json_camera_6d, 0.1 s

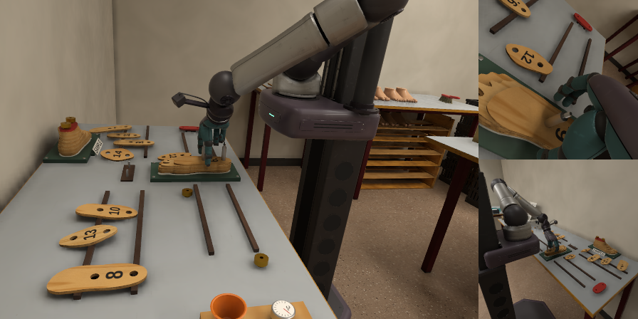R -93 -12 915, -11 93 36, -23 -38 90, 70, tips 15 5 124, 24 89 125, 6 89 125, -10 40 66, -21 39 60. Base. Camera 378, 10 -93 -35
{"arm": {"position": [-0.093, -0.012, 0.915], "rotation": [-0.968, -0.015, -0.250, -0.226, -0.378, 0.898], "gripper": 0.070, "thumb": [0.015, 0.005, 0.124], "index": [0.024, 0.089, 0.125], "middle": [0.006, 0.089, 0.125], "ring": [-0.010, 0.040, 0.066], "little": [-0.021, 0.039, 0.060]}, "base": [0.000, 0.000, 0.000]}

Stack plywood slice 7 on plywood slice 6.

{"arm": {"position": [-0.099, -0.067, 0.904], "rotation": [-0.967, -0.013, -0.254, -0.231, -0.378, 0.896], "gripper": 0.069, "thumb": [0.015, 0.005, 0.124], "index": [0.024, 0.090, 0.125], "middle": [0.006, 0.089, 0.125], "ring": [-0.010, 0.041, 0.066], "little": [-0.021, 0.039, 0.059]}, "base": [0.000, 0.000, 0.000]}
